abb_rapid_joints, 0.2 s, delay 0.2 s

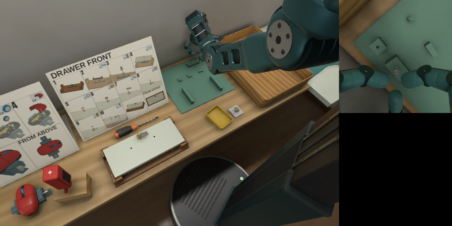R joints 41 34 54 -34 -66 -118, 439 -387 57, 0 0 -100, 7 100 0, 18, tips 0 -18 137, 15 8 137, -15 9 137. Torso joints 720. Base. Camera 103 384 831, 28 -45 -85, -82 -57 3
MoveAbsJ [41.0,34.2,53.8,-34.3,-65.5,-118.4], vmax, fine, tool0;
g_MoveTo 17.9;
Set_thumb [0.0,-17.6,136.8];
Set_index [14.6,8.5,136.5];
Set_middle [-14.9,8.6,136.9];
Set_torso [720.4];
Set_base [0.0,0.0,0.0];

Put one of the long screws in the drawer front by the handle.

MoveAbsJ [41.0,35.9,43.2,-36.2,-57.2,-114.9], vmax, fine, tool0;
g_MoveTo 17.5;
Set_thumb [0.0,-17.2,137.0];
Set_index [14.5,8.8,136.5];
Set_middle [-14.8,9.0,136.8];
